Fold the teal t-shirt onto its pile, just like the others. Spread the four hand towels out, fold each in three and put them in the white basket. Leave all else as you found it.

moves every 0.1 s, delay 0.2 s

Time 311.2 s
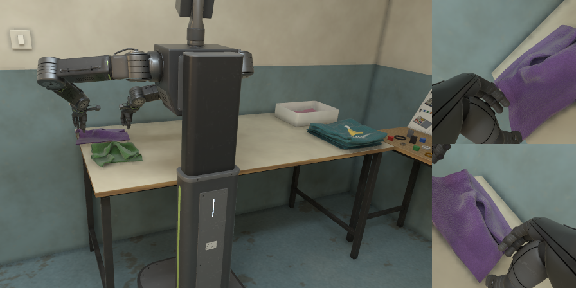C521 R394644677497600504442495581036t513515604i517563606m503564605r490564603l477566592e483583664 L348645658499600504537505407035t512485604i517437605m503437605r489436602l477434592e357561571

R497515502 L500513502501499501500
L501506500
R501502500
hold
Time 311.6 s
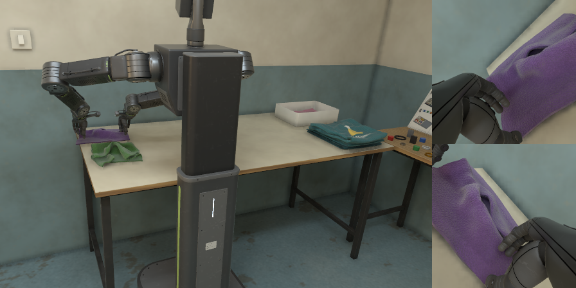C521 R392651678497600504445495583036t513515604i517563606m503564605r490564603l477566592e480588659 L347651660498600505538505408035t512485604i517437605m503437605r489436602l477434592e358565574

hold
hold
R502505499 L501505500
R502510499 L501511500
R502516499 L500516501
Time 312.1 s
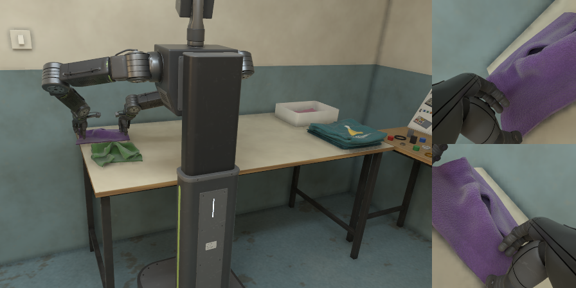C521 R392651678497600505445495583036t513515604i517563606m503564605r490564603l477566592e480588658 L347651660498600505538506408035t512485604i517437605m503437605r489436602l477434592e358565575

R501517499 L500517501
R501516499 L500515500
R502513499 L501512500
R502509500 L502508499
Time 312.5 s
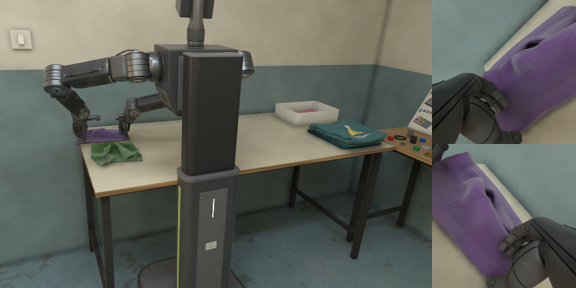C521 R392656678497600504445495583036t513515604i517563606m503564605r490564603l477566592e479590655 L347656660498600505538505408035t512485604i517437605m503437605r489436602l477434592e359569577

Rm500499501 L501505500
hold
Ri501499500
hold
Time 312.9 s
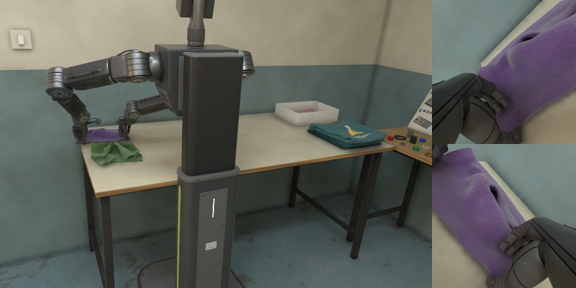C521 R392658678497600505445494583036t513515604i517563605m503564605r490564602l477566592e478590654 L347658660498600506539506408035t512485604i517436605m503437605r489436602l477434592e360570577

Li500501500
Lm500499501
hold
Rt500504500i500496500m500495500r500494500l500497500 Lt500495500i500505500m500504500r500505500l500504500
Lm500505500
Rt500504500i500496500r500494500l500497500 Lr500505500l500504500
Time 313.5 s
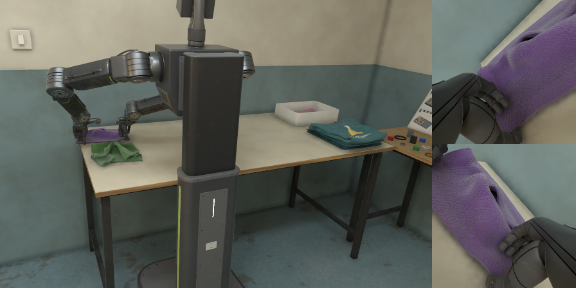C521 R392658678496600506445493583034t513516604i518563605m503563605r490563603l477565592e478590654 L347658660498600505539506408034t512485604i517438605m503438605r489437602l477435592e360570578

Rt500504500i500496500m500501500r500494500l500497500 Lt500496500i500505500m500504500r500506500l500504500
Ri500496500r500494500l500497500 Lt500496500i500505500m500504500r500505500l500504500
Rt500503500r500494500l500496500 Lt500496500i500505500m500504500r500506500l500505500
Rt500503500i501500500r500494499l500496500 Lt500495500i500505500m500504500r500506500l500505500
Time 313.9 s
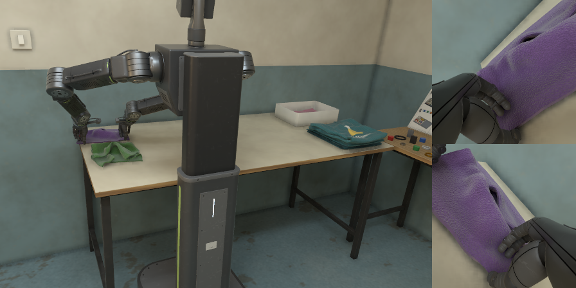C521 R391658678496600506445493583028t513521604i517561605m503561604r490555603l477561592e478590654 L347658661498600505538506408026t512482604i517443605m503444605r489444602l477441592e360570578

Rt500503500r500494499l500496500 Lt500495500i500505500m500504501r500506500l500506500
R502505499t500504500m500502501r500494500l500495500 Lt500495500i500505500m500504501r500506500l500506500
Rr500495500l500494500 Lt500495500i500506500m500504501r500506500l500506500
Rt499503500i500501500r500495500l500494500 Lt500495500i500506500m500505500r500506500l500506500
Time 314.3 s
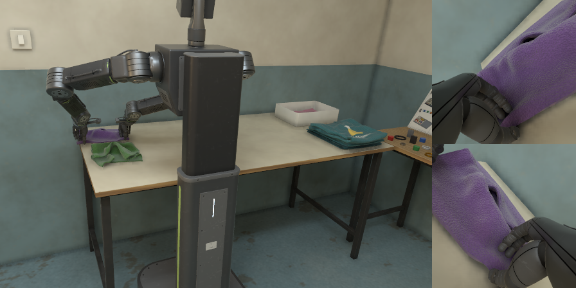C521 R392658678496600506445493583025t513524604i518562605m504562604r490548602l477556592e478590654 L347658661498600506538506408016t512477605i517448606m503449605r489451603l477448592e360570578

Rt499503500r500495500l500494500 L501503498t500495500i500507500m500505500r500506500l500506500
Rt500504500r500495500l500494500 Lt500494500i500507499m500505500r500506499l500506500
Rt500504500r500495500l500494500 Lt500494500i500508499m500505500r500505499l501506500
Rt500504500i500501501l500494499 Lt500493499m500505500l501505499
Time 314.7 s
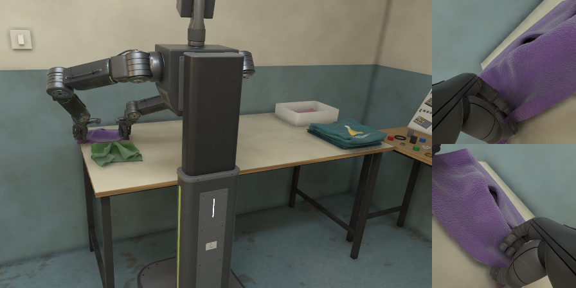C521 R392658678496600506445493583022t513528604i517562605m503562604r489542603l477548592e478590654 L347658661498600506538506408005t512472605i517454606m503455605r489459603l476455592e360570577

Rt500504500l500494499 Lt500492499i500502499m500505500
Rt500504500 Lt501493498i500504498m500501499
Rt500504500 Lt501484495i499509497m500503498
Rt500505500 Lt502477491i499514495m501506497
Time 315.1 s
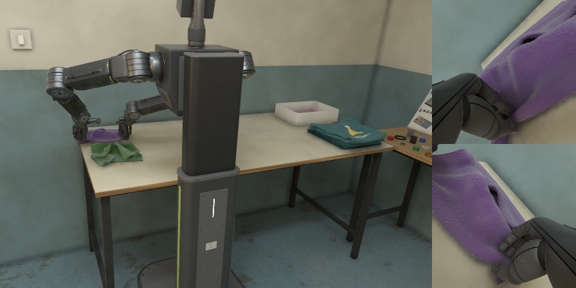C521 R392658678496600506445493583018t513532605i517562605m503562604r489538602l477541591e478590654 L347658661498600506538506408003t512471606i518455606m503457606r489462602l477460591e360570577

Rt500505500 Lt503474489i499515494
Rt500506500
Rt500506499r500502500l500501501 Lm500507497
Rt501510496i500495499m500499500r500519500l499513501
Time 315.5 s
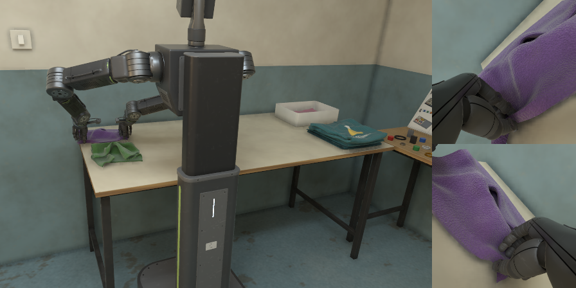C521 R391658678496600506445493583015t513535605i517562605m503562604r489538602l477540591e478590654 L347658660498600506538506408000t514471605i523459605m504457605r489462602l477460591e360570577

Rt501518493i500490499m500495500r500517500l500516500
Rt502521490i500487497m500493499
Rt501517492
hold
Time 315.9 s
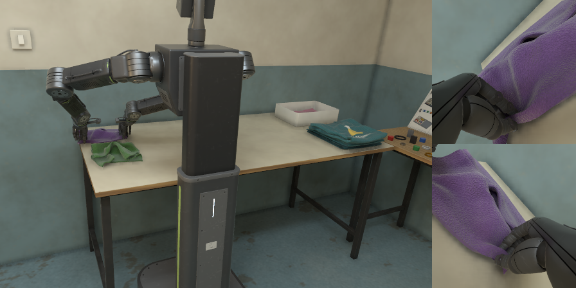C521 R391658678496600506445493583003t514545602i517561605m503561604r489554602l476555592e478590654 L347658661498600506538506408000t513471605i522459605m503457605r489462602l477460591e360570577

Ri500488498
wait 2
R503499499 L502497499
R504491500 L502489500e498491500
R505482501 L504480501e496484498
R506473501 L505471501
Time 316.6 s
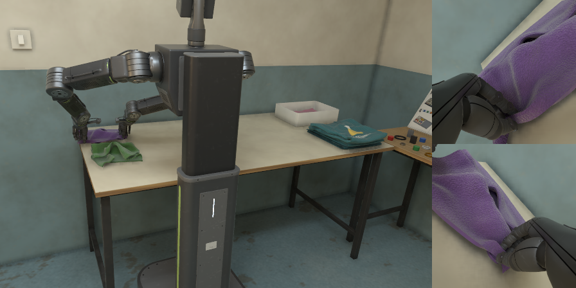C521 R392657678497600505445494583002t514546602i517560605m503560604r489555602l477557592e478590655 L347658660498600505538506408000t513471605i523459605m503457605r489462602l477460591e359570577

R508467502 L507466501t502474489
R508464501 L508465501
R508465502e509485518 L508465501
R508466503 L508466501
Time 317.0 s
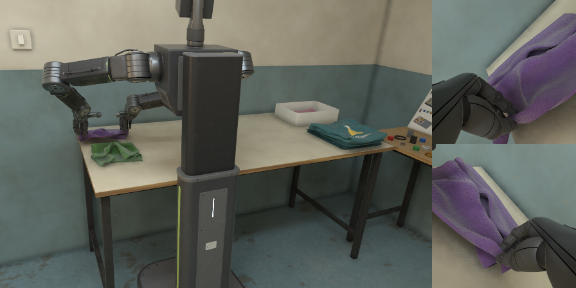C521 R393648679497600505445494583002t514545603i517560605m503560605r489555602l477557592e482588661 L349648661498600505539506408000t514470605i523459605m503457606r489462602l477460591e358563575

R508466504 L509466502
R509467504 L510467502
R509471503 L509471501
R508477502 L508477500
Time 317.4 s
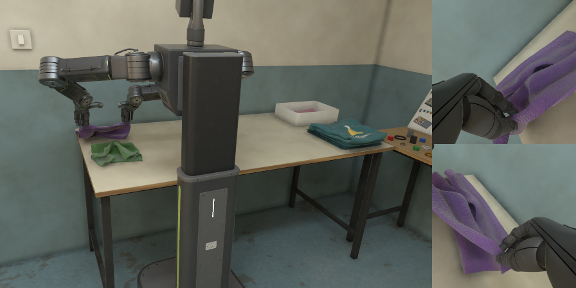C521 R395637680497600505445495583002t514545603i517560605m503560605r489555602l477557592e485583666 L351637662498600505539506408000t514470605i523459605m503457606r489462602l477460591e357558572

R505486501 L505486500
hold
hold
hold
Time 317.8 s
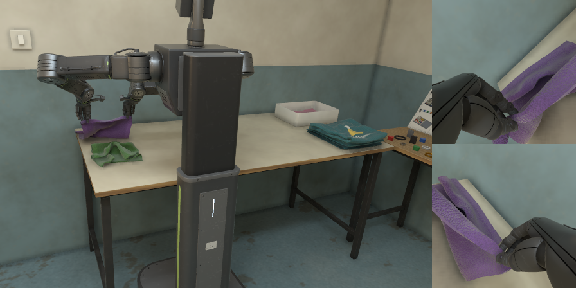C521 R397631680497600505445495583002t514545603i517560605m503560605r489555602l477557592e487581669 L352632662498600505539506408000t514470605i523459605m503457606r489462602l477460591e356556570

hold
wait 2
R502498500 L502498499
R502494500e499493500 L501494499e500493503
R502487500e499486500 L501487499e500486503
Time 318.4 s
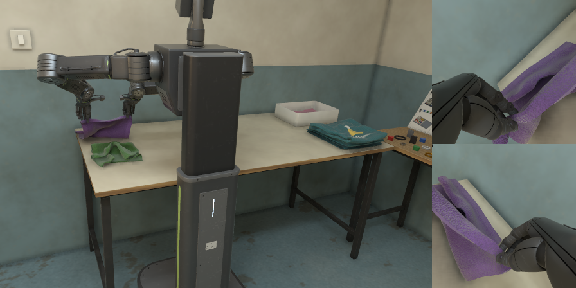C521 R397631681497600505445495583002t514545603i517560605m503560605r489555602l477557592e487581669 L352631662498600505538506408000t514470605i523459605m503457606r489462602l477460591e356556570

R501478499e499478500 L501478500e500478503
R501470499e499473500 L502470499e500474501
R501468499e499471500 L502467500e500472501
R502469499e499472500 L502468499e500472501
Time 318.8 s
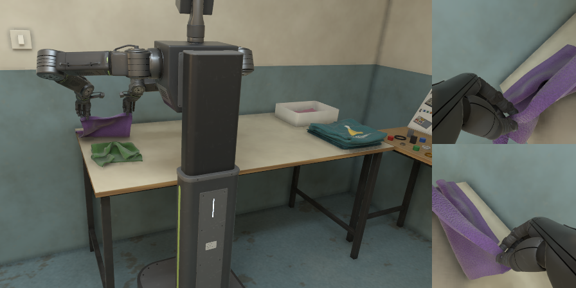C521 R397626681497600505445495583002t514545603i517560605m503560605r489555602l477557592e487575669 L352626662498600505538506408000t514470605i523459605m503457606r489462602l477460591e356551570

R502472499e499473499 L501472500e500474502
R502471499e499472499 L501471499e500473502
R501470499e499471499 L501470500e500472502
R501471499e499472499 L501470499e500472502
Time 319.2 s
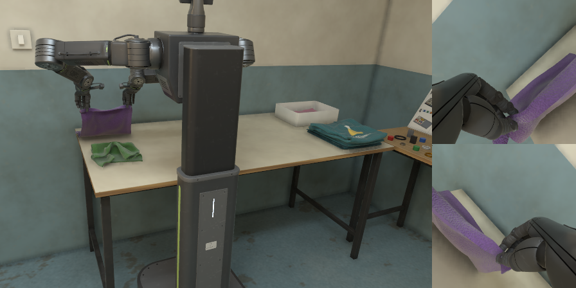C521 R397616681497600505445495583002t514545603i517560605m503560605r489555602l477557592e487566669 L352616662498600505538506408000t514470605i523459605m503457606r489462602l477460591e356542570

R501473499e499473499 L502473499e500473503
R502478500e499475498 L502478499e500475504
R502485500e499482498 L502485500e501482505
hold
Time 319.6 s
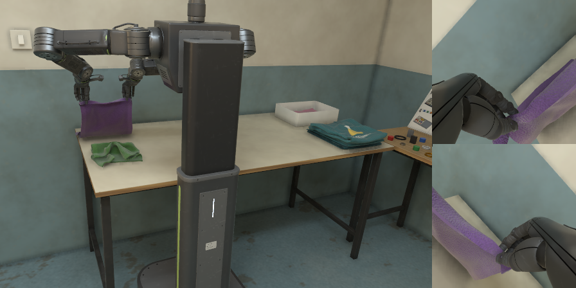C521 R397607680497600505445495583002t514545603i517560605m503560605r489555602l477557592e487557669 L352607662498600505539506408000t514470605i523459605m503457606r489462602l477460591e356532570

hold
hold
hold
hold
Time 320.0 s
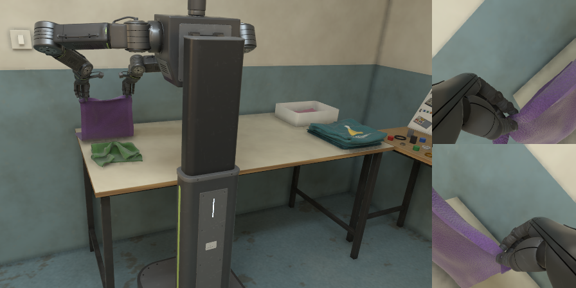C521 R397606681497600505445495583002t514545603i517560605m503560605r489555602l477557592e487555669 L352606662498600505538506408000t514470605i523459605m503457606r489462602l477460591e356530571

hold
R506490502502502501500e502492505 L506490503502500501500
R512481504505505503500e505483511 L511480507505500502500
R519469508508508504500e509471518 L517467513508499503500
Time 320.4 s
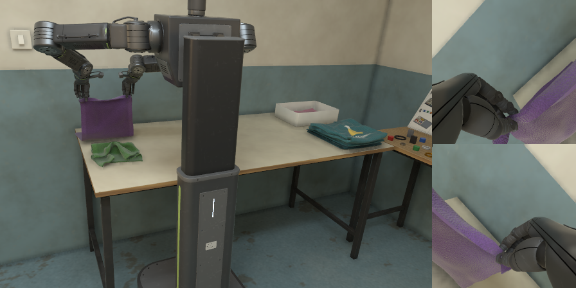C521 R397605681497600505445494583002t514545603i517560605m503560605r489555602l477557592e487554670 L353605662498600506538506408000t514470605i523459605m503457606r489462602l477460591e356530571

R524461512511510505500e512462521 L522459517511499505500
R527457514512510506500e511451522 L526455519512499505500
R529457516512509507500e512439521 L528455520513499505500
R531458518512507507500e514436518 L529455521513499505500
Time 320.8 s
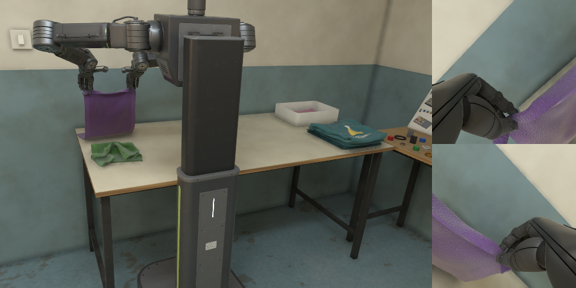C521 R403594684492598516454482587002t514545602i517560605m503560605r489555602l477557592e491543676 L358594668493599516539517409000t514470605i523459605m503457606r489462602l477460591e356528570

R533459519512505506500e518437514 L530456522513499506500
R534459521512502506500e522441511 L532457522513499506500
R534460523512501505500e525445508 L533458522513499506500
R535461525513499505500e528453506 L535459523514499506500
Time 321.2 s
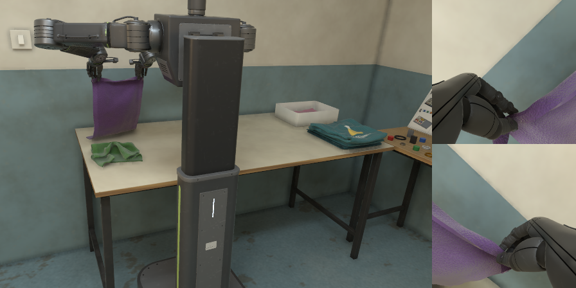C521 R412581691486594530461467586002t513546602i517560605m503561605r489555602l477557592e497523682 L367579676487595529538532413000t513470605i523459605m503457606r489462602l477460591e356527573

R535461527513499505500e530454503 L536460523514498506500
R535463528513498505500e533461502 L537461523513498506500
R536464528512498505500e536470502 L538463523513498505500
R537465527512499505500e541478503 L539464523512499505500
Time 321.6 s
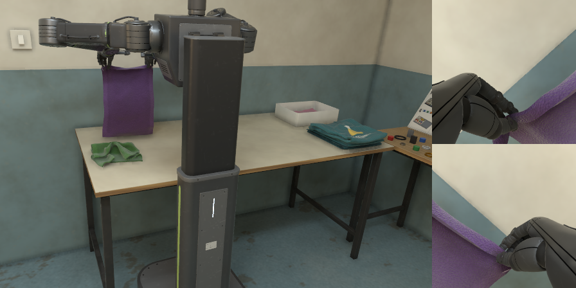C521 R423568700479588543463452580002t513546602i517560605m503561605r489555602l477557592e507508684 L378566684480588542537547420000t513470605i523459605m503457606r489462602l477460591e358526581

R539467525511499505500e544485503 L540465522512499505500
R541469524511500505500e545487501 L542466522511500505500
R541470523510500505500e548494501 L542468521511500505500
R536475520509500504500e543498500 L537474519509500504500
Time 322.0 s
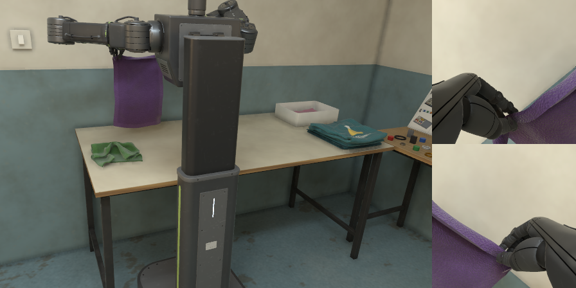C521 R434557710474581553465441572002t513546602i517560606m503561605r489555602l477557592e521501685 L390555692474581553535559427000t513470605i523459605m503457606r489462602l477460591e361525593

R529480515507500503500 L530480514507500503500
R519488509 L519487509
hold
L503497500
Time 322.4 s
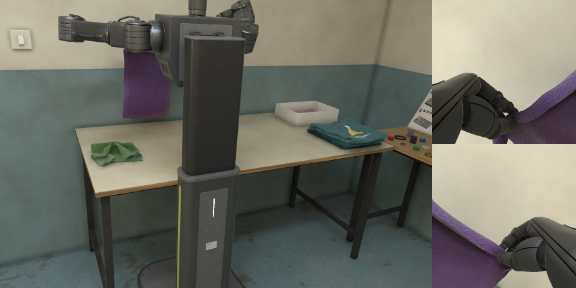C521 R445550716470575560467434567002t513547602i517561606m503561605r489555602l477557592e533501684 L400548698471575560533566432000t513470605i523459605m503457606r489462602l477460591e365524603

hold
hold
hold
hold
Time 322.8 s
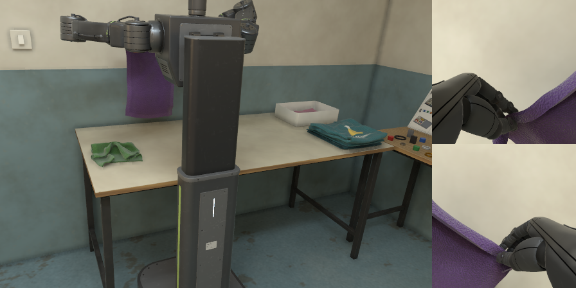C521 R445550716471574560467433567002t513547602i517561606m503561605r489555602l477557592e534501684 L401547698471575560532567433000t513470605i523459605m503457606r489462602l477460591e366524604

B500498500
B499493500
B497486500
B495478500
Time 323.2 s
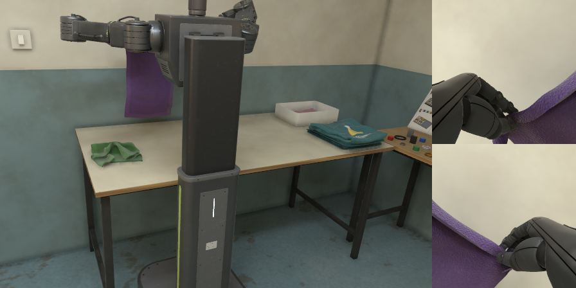C521 R446550717471574560467433567002t513547602i517561606m503561605r489555602l477557592e535501685 L401547699471575560533567433000t513470605i523459605m503457606r489462602l477460591e367524604

B494471501
B493464501
B491457500
B490451500
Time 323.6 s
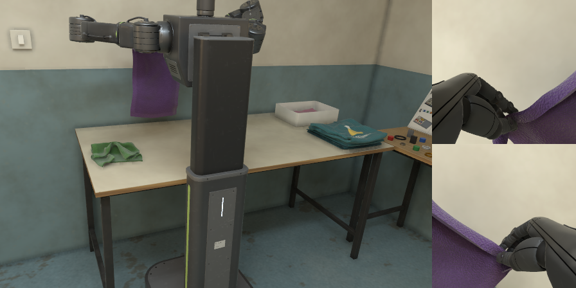C521 R457550719471574560467433567002t513547602i517561606m503561605r489555602l477557592e547501688 L413547701471575560532567433000t513470605i523459605m503457606r489462602l477460591e378524607

B489446501
R502499499 L502499499 B488442501
B487438501
B487435501
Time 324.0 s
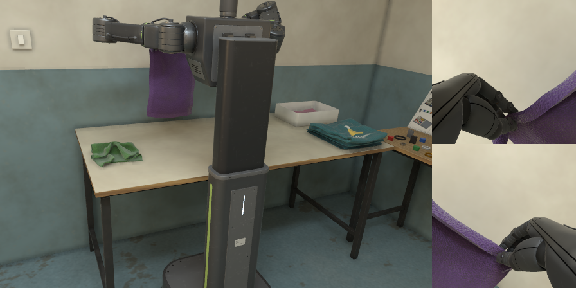C521 R479550725470574560467433567002t513547602i517561606m503561605r489555602l477557592e568501693 L434547707471575560533567433000t513470605i523459605m503457606r489462602l477460591e400524612

B487432501
B486431500
B486431500
B486432501
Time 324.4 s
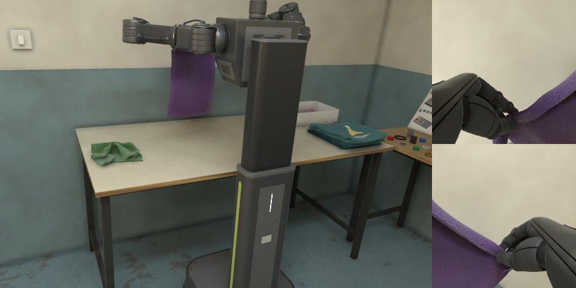C521 R507550732470574560467433567002t513547602i517561606m503561605r489555602l477557592e596501700 L462547714471575560533567433000t513470605i523459605m503457606r489462602l477460591e428524619

B486433501
B487435501
B487438500
B488442501
